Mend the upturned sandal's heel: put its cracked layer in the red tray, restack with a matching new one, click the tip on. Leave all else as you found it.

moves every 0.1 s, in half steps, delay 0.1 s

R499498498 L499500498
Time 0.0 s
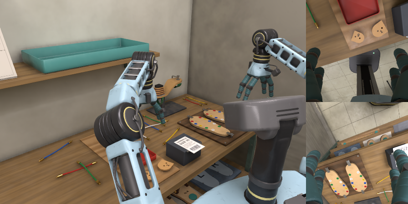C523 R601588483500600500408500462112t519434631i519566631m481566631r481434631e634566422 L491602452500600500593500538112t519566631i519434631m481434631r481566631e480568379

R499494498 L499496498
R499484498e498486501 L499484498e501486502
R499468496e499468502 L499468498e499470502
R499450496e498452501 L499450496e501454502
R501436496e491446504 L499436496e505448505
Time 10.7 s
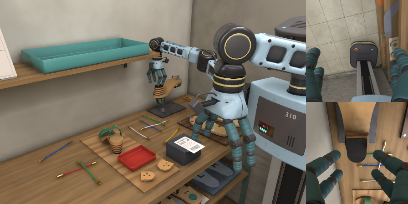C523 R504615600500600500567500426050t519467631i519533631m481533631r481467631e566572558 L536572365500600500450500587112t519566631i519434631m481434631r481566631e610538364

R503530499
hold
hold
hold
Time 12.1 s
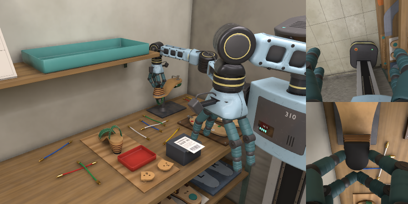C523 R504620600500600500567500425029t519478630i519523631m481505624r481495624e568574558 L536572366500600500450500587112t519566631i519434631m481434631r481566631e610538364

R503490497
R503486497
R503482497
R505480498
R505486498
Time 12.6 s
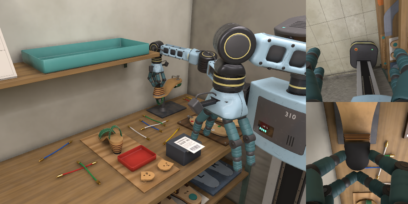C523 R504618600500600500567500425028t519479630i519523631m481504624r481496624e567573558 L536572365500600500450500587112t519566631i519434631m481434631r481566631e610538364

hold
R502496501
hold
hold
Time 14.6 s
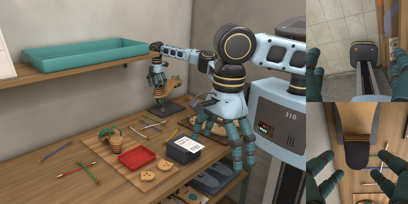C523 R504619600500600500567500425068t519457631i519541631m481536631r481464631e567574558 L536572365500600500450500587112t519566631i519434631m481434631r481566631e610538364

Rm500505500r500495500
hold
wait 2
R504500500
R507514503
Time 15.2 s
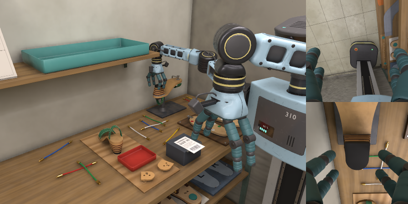C523 R504619600500600500567500425066t519459631i519541631m481540631r481460631e567574558 L536572365500600500450500587112t519566631i519434631m481434631r481566631e610538364

R512530507
R518548510
R520560513
R520556513
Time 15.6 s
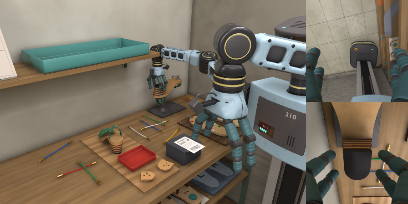C523 R505625601500600500567500425066t519459631i519541631m481540631r481460631e568574559 L536572365500600500450500587112t519566631i519434631m481434631r481566631e610538364

R518546510
R513526506
hold
R504502500
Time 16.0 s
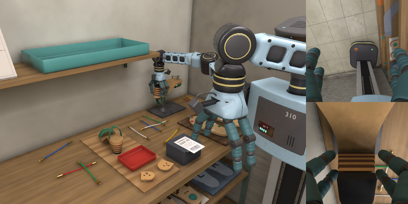C523 R507632603500600500567500425066t519459631i519541631m481540631r481460631e571576560 L536572365500600500450500587112t519566631i519434631m481434631r481566631e610538364

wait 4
R501498498t500505500i500495500m500495500r500505500
hold
Rt500505500m500495500r500505500
Rt500505500i500495500m500495500r500505500
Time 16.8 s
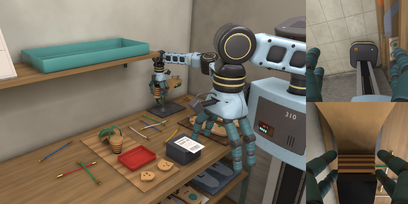C523 R507632603500600500567500425059t519463631i519538631m481537631r481463631e571576560 L536572365500600500450500587112t519566631i519434631m481434631r481566631e610538364

Rt500505500i500495500m500495500r500505500
Rt500500499i500495500m500495500r500505500
Rt500501500i500499500m500499500r500501500
Rt500505499i500494499m500494499r500506499
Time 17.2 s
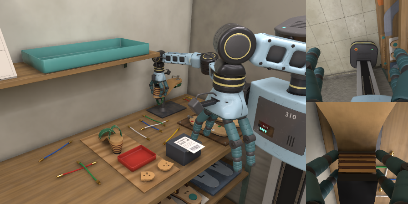C523 R507632603500600500567500425055t519464631i519536631m481534631r481466631e571576560 L536572365500600500450500587112t519566631i519434631m481434631r481566631e610538364

Rt500509499i500488498m500489498r500512498
Rt500512498i500484497m500484497r500516497
hold
R503496499
R503492499i500484497e497508501
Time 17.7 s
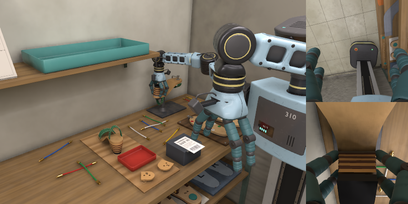C523 R507632603500600500567500425053t519466631i519535631m481533631r481468631e571576560 L536572365500600500450500587112t519566631i519434631m481434631r481566631e610538364

R503488499
R503482499
R504470500
R504454500
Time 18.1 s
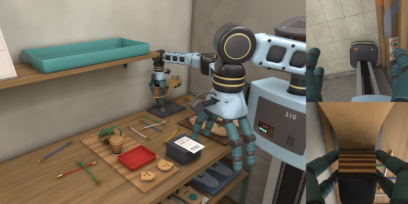C523 R507630603500600500567500425053t519466631i519535631m481533631r481468631e571576560 L536572366500600500450500587112t519566631i519434631m481434631r481566631e610538364

R504428500
R503412499
R503410499
R506422496
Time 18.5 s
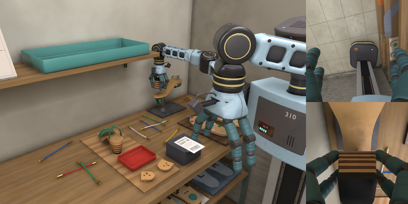C523 R507618603500600500567500425053t519466631i519535631m481533631r481468631e569573558 L536572365500600500450500587112t519566631i519434631m481434631r481566631e610538364

R514448487500498500500
R526474470500492500500
R543494445500484500500
R562504422500478500500e609494514
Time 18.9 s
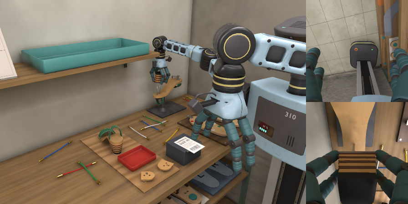C523 R510612600500600501569501428053t519466631i519535631m481533631r481468631e574570559 L536572366500600500450500587112t519566631i519434631m481434631r481566631e610538364

R573512394498472499500
R579520375498466499500
R573526359496462498500
R564532351496462498500
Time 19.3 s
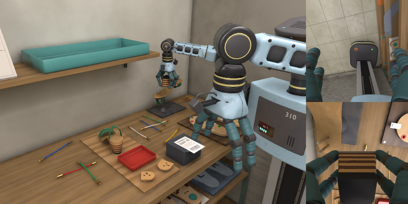C523 R521614582500600502581501441053t519466631i519535631m481533631r481468631e594569559 L536572365500600500450500587112t519566631i519434631m481434631r481566631e610538364

R545536345496462500500e567512492
R531540341496462498500e543516497
R509542341496460498500
R493544343496460498500
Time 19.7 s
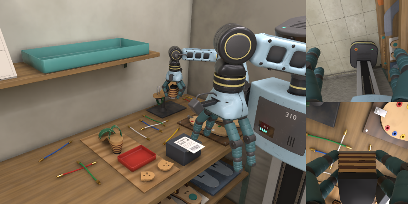C523 R526620560500600502590501457053t519466631i519535631m481532631r481468631e603570558 L536572365500600500450500587112t519566631i519434631m481434631r481566631e610538364

R475546346496460498500
R460546348496462500500
R446546353497462501500e389520516
R435546357497462501500
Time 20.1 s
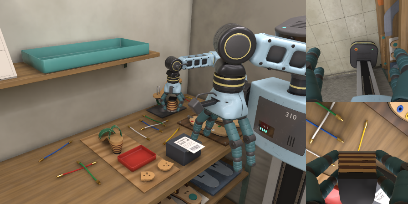C523 R522627536500600501597500477053t519466631i519535631m481532631r481468631e596571560 L536572365500600500450500587112t519566631i519434631m481434631r481566631e610538364

R426546362497460501500
R419546363497460501500
R413544367497460501500
R409544367497462501500
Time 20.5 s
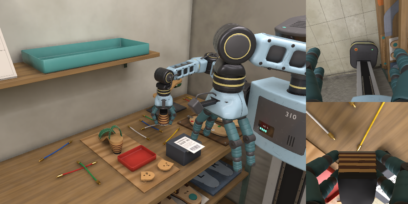C523 R509635514501600501600499499053t519466631i519535631m481532631r481468631e573576560 L536572365500600500450500587112t519566631i519434631m481434631r481566631e610538364

R405542370497462501500
R404542374497462501500
R409538383499464502500
R417536393499466502500
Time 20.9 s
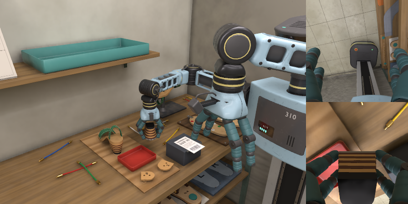C523 R492643491501600500597499523053t519466631i519535631m481532631r481468631e543591547 L536572365500600500450500587112t519566631i519434631m481434631r481566631e610538364

R433542413498472504500
R450546433498480504500
R470536459498488504500
R487520479
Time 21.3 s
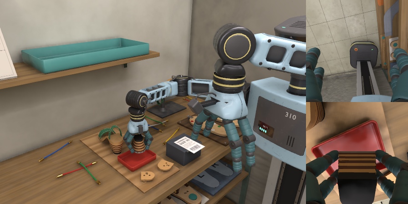C523 R482650479501600500594499535053t519466631i519535631m481532631r481468631e533599536 L536572365500600500450500587112t519566631i519434631m481434631r481566631e610538364

hold
R502500496
hold
hold
hold
